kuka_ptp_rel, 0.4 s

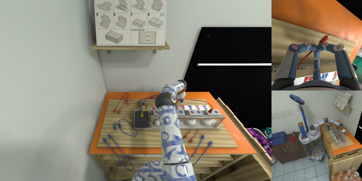R joints -7 69 -52 62 51 44 61, 722 -240 914, 33 -28 -90, -23 -95 21, 0, tips 0 -7 135, 5 4 135, -7 5 135. Torso joints 571. Base. Head 0 40. Camera 25 151 1605, 76 0 -64, 0 -100 0

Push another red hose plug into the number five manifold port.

PTP_REL {A1 0.63, A2 -4.81, A3 -1.83, A4 -1.18, A5 -1.72, A6 6.36, A7 4.02}
GRIP(0.4)
